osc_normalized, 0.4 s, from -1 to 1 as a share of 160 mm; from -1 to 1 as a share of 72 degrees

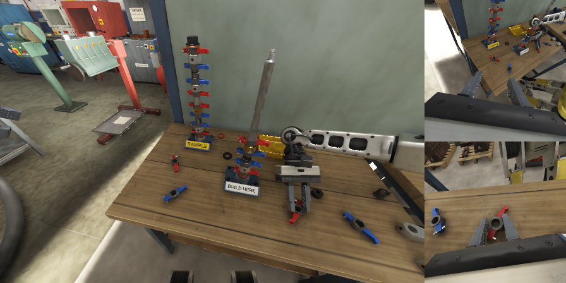R 307 -255 25, -76 1 -65, 1 100 0, 32. L 337 372 304, 44 -63 -64, -82 -57 0, 56. Base. Head 0 42. Camera 124 0 446, 75 0 -66, 0 -100 0

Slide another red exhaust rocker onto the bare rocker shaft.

[0.001, 0.002, 0.073, 0.000, 0.000, -0.017, 0.67, 0.000, 0.000, 0.000, 0.000, 0.000, 0.000, -0.02, 0.000, 0.000, 0.000, 0.000, 0.000]
